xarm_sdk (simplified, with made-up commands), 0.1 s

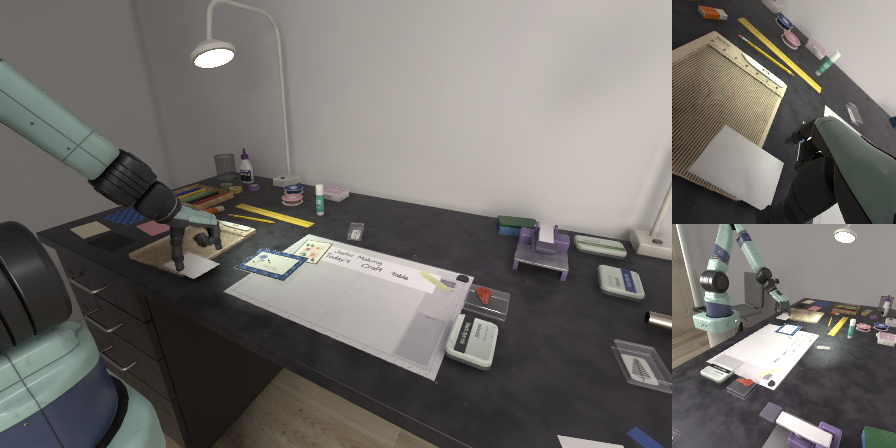R 371 167 45, 1 0 -100, 100 -2 1, 59, tips 15 -4 124, 15 96 126, 6 44 74, -10 40 66, -21 39 60. Camera -19 -422 404, 78 47 -41, 51 -86 -2
arm.set_servo_cartesian([371.3, 166.7, 45.4, 179.3, 0.1, 88.9])
arm.set_gripper_position(519)
arm.move_thumb(15.4, -3.7, 124.4)
arm.move_index(15.3, 96.3, 125.6)
arm.move_middle(6.4, 43.6, 74.5)
arm.move_ring(-9.5, 39.8, 65.6)
arm.move_little(-21.0, 39.1, 59.5)

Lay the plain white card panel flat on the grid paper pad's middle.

arm.set_servo_cartesian([369.8, 166.5, 38.3, 179.7, -0.1, 89.4])
arm.set_gripper_position(504)
arm.move_thumb(15.4, -0.9, 124.9)
arm.move_index(15.3, 93.4, 126.0)
arm.move_middle(6.1, 43.4, 74.1)
arm.move_ring(-9.5, 40.1, 65.6)
arm.move_little(-20.8, 39.1, 59.5)
